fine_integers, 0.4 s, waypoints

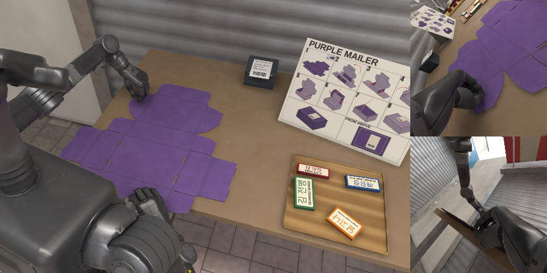R 268 8 784, 46 80 -39, 15 37 92, 0, tips 17 44 121, 22 58 124, 4 57 124, -12 56 122, -28 57 110. L 628 245 806, -1 5 -100, -16 99 5, 0, tips 15 -44 123, 21 -54 126, 4 -49 125, -12 -51 122, -27 -53 110. Base. Camera -127 -415 1651, 61 30 -74, 45 -89 1
26839,768,78378,5509,23260,15092,0,1708,4353,12104,2187,5783,12429,417,5739,12383,-1239,5581,12193,-2791,5744,10951,62828,24521,80640,2546,-31275,-841,0,1511,-4390,12307,2137,-5384,12559,435,-4924,12504,-1243,-5095,12186,-2720,-5285,10954,0,0,0

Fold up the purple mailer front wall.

26816,771,78329,5509,23341,15007,0,1908,7153,10504,1999,3751,11507,417,4939,11983,-1235,5612,12180,-2709,5808,10952,62914,24672,79793,2544,-31273,-834,0,1472,-4594,12254,2151,-5119,12554,382,-4933,12473,-1242,-5117,12185,-2756,-5334,10953,4,3,2
